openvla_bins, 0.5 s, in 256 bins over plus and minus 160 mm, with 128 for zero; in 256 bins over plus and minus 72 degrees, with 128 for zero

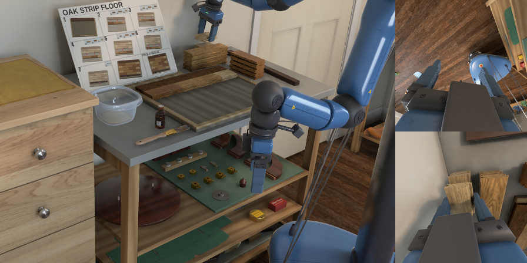R 37 -412 2417, -20 80 56, 67 53 -52, 57. L 148 115 1430, -7 89 45, 7 -45 89, 94. Base. Camera 1626, 7 -89 -45

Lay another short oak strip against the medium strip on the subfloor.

122 171 43 128 129 129 127 128 128 128 128 128 128 255 128 128 128
